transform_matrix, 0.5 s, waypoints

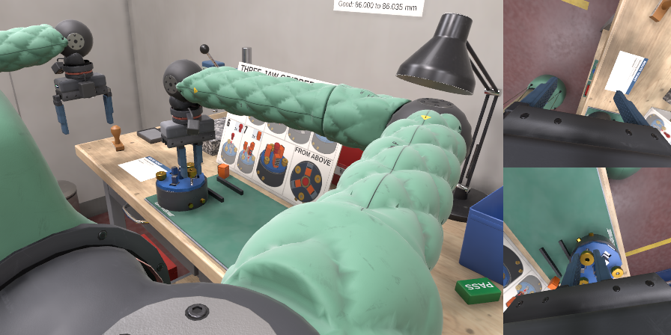R 622 323 102, 0 0 -100, -92 39 0, 24. L 564 628 169, 1 0 -100, 98 -19 1, 105. Camera 11 -320 508, 72 55 -41, 61 -80 0
right matrix: -0.389 -0.921 0.004 0.622 -0.921 0.389 -0.002 0.323 0.001 -0.005 -1.000 0.102; gripper: 0.024
left matrix: 0.185 0.983 0.006 0.564 0.983 -0.185 0.001 0.628 0.002 0.006 -1.000 0.169; gripper: 0.105

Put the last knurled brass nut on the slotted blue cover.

right matrix: -0.389 -0.921 -0.002 0.621 -0.921 0.389 0.003 0.323 -0.002 0.003 -1.000 0.096; gripper: 0.000
